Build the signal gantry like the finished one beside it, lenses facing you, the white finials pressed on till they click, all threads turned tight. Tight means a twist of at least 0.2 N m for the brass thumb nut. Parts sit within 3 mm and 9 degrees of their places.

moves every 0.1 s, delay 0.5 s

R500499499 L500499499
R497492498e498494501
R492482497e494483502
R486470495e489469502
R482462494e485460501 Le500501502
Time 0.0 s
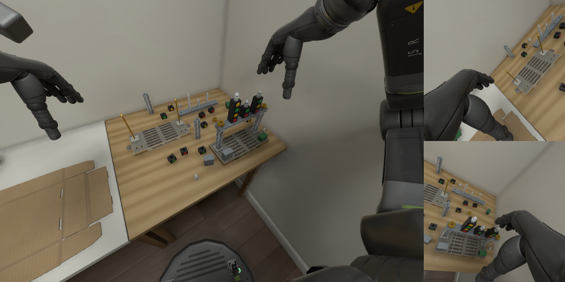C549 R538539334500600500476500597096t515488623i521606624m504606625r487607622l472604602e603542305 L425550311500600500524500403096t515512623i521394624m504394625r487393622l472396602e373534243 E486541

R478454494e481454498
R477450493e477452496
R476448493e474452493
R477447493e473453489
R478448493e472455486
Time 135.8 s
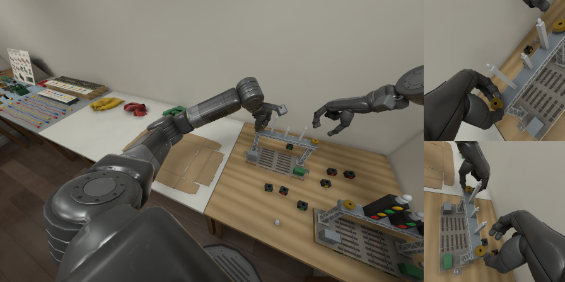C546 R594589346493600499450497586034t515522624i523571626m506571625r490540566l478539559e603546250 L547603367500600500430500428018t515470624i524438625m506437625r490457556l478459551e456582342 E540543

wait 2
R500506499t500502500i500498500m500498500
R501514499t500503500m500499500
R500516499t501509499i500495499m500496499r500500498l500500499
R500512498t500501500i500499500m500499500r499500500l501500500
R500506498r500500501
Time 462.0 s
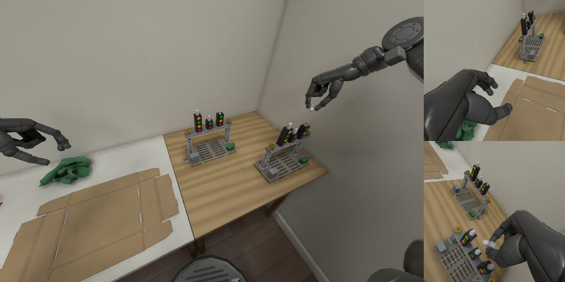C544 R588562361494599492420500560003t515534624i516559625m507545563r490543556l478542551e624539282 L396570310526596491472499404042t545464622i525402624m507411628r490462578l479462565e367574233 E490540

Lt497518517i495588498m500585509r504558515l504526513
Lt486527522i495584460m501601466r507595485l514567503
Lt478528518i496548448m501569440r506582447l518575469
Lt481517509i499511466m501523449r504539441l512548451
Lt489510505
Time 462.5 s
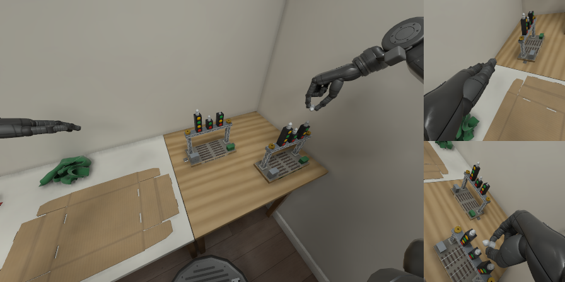C544 R588562361494599492420500560003t515534624i516559625m507545563r490543556l478542551e624539282 L396570310526596491472499404025t559398575i526362603m505353608r483363605l459384592e367574233 E490540

Lt496504501i500500495m500499494l503500488
Lt498504501i500499496r500500497l501499495
L504498505501500500500
L511496513502500501500l500500498
L520494524503500501500
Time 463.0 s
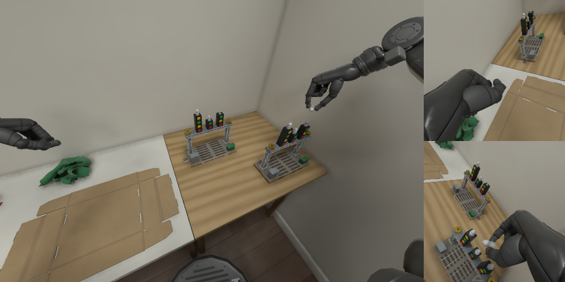C544 R588562361494599492420500560003t515534624i516559625m507545563r490543556l478542551e624539282 L396570310526596491472499404000t539429600i520459569m505460570r490463569l476464570e367574233 E490540

L527492532504500501500
L532492538505500502500
L534492540506499502500
L536493542507499502500
L536494543507499502500
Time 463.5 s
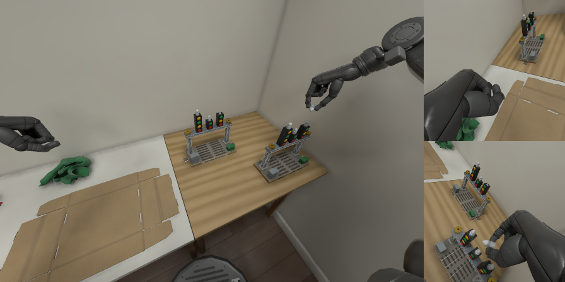C544 R588561361494599492420500560003t515534624i516559625m507545563r490543556l478542551e624539282 L398570312525596493472500404000t535435602i521458564m505459564r490463559l478462554e368575236 E490540

L536495543507500502500
L535496542506500502500
L535498542506499502500
L535499542507499502500
L535500542507500502500
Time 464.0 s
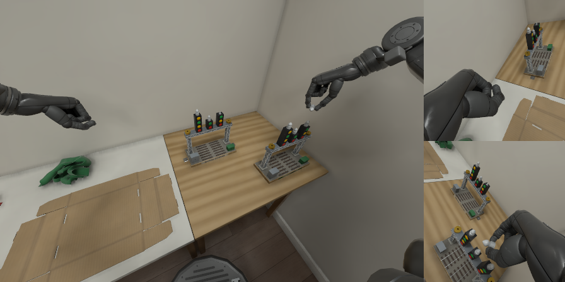C544 R588562361494599492420500560003t515534624i516559625m507545563r490543556l478542551e624539282 L413566332522597501473507404000t535435602i520458564m505459564r490463559l478463555e376575256 E490540

L535500542507500502500
L536503543507499502500
L535505543507499502500
L534509542507499502500
L533512542507500502500
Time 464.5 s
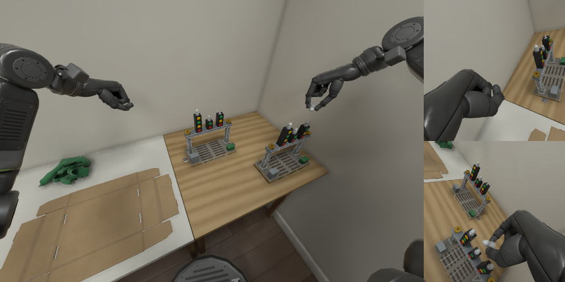C544 R588562361494599492420500560003t515534624i516559625m507545563r490543556l478542551e624539281 L431565355518598511473516405000t535435602i520458564m505459564r490463559l478463555e389574275 E490540

L533516541507500502500
L533518541507499501500
L530519537506499501500
L527519534506499501500
L518513523
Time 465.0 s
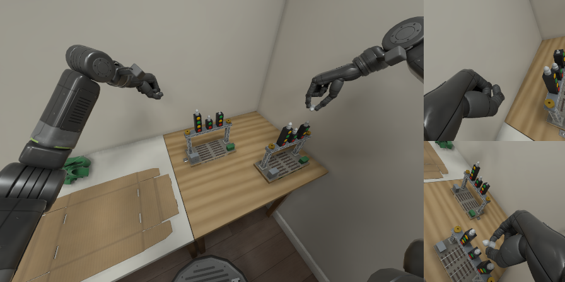C544 R588562361494599492420500560003t515534624i516559625m507545563r490543556l478542551e624539281 L450567377514597521472524407000t535435602i520458564m505459564r490463559l478463555e405571288 E490540

L507507510
L499501501501500500500
hold
hold
L499500499
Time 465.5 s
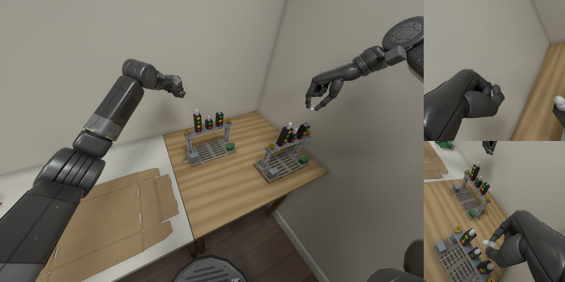C544 R587562361494599492420500560003t515534624i516559625m507545563r490543556l478542551e624539281 L466576398511595531472533410000t535435602i520458564m505459564r490463559l478463555e423570296 E490540

hold
L498500499
hold
hold
L498499498
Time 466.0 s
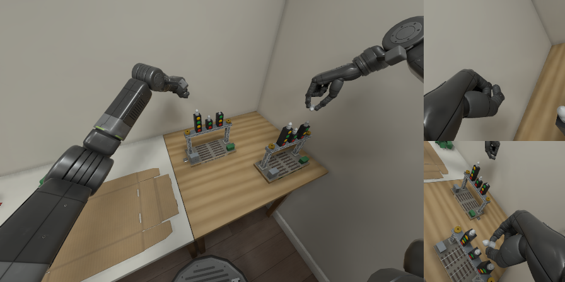C544 R587562361494599492420500560003t515534624i516559625m507545563r490543556l478542551e624539281 L468578401510594532472534410000t535435602i520458564m505459564r490463559l478463555e426570297 E490540

hold
hold
R499487499
R499476499500501502500
R495471501499505507500
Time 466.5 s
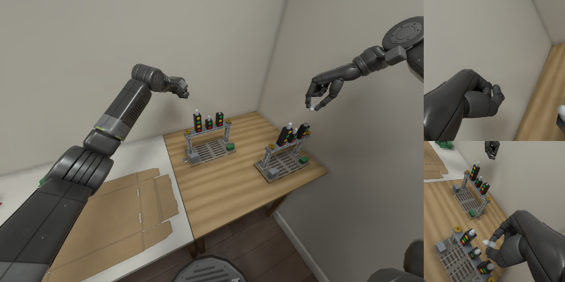C544 R587562361494599492420500560003t515534624i516559625m507545563r490543556l478542551e624539281 L468578401511594532472534410000t535435602i520458564m505459564r490463559l478463555e426570297 E490540

R490476503498509512500
R482485506497512515500
R476494508497512516500
R472500510497512517500
R471500510497512516500
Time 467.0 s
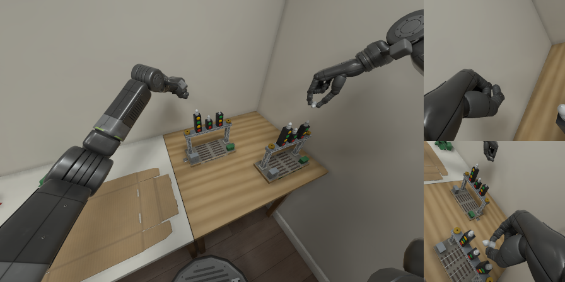C544 R587557361493599492420499560003t515534624i516559625m507545563r490543556l478542551e623538282 L468578401511594532472534410000t535435602i520458564m505459564r490463559l478463555e425570297 E490540

R471500510497512516500
R471500509498512516500
R471500509498512517500e503505495
R472500509497512516500
R472500510497512516500
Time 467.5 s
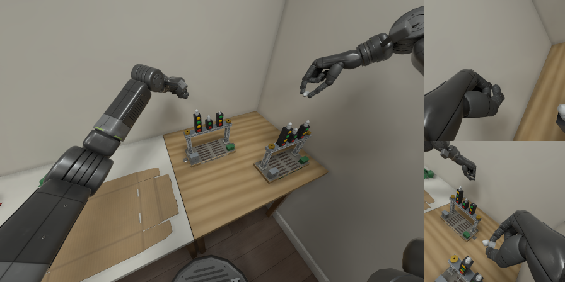C544 R577551365467594491435485574003t515534624i516559625m507545563r490543556l478542551e623539282 L468578401511594532472534410000t535435602i520458564m505459564r490463559l478463555e426570297 E490540

R471501509497512516500
R471502509497513516500
R471503509498513516500
R470504509498512516500
R471505509498512516500
